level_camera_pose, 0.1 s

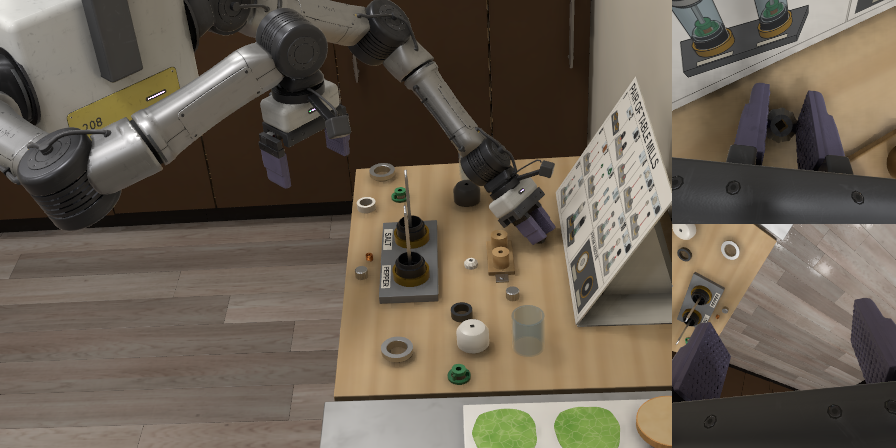R -122 763 1256, 0 100 0, -75 0 -66, 94. L 260 1259 1721, 55 71 -44, -63 0 -78, 24. Base. Camera 2127, -6 57 82, 99 11 0
R469691564500600500425500434094 L565815680555571456437500422024 B500500500

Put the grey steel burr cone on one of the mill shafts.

L563805681555571456437500422014
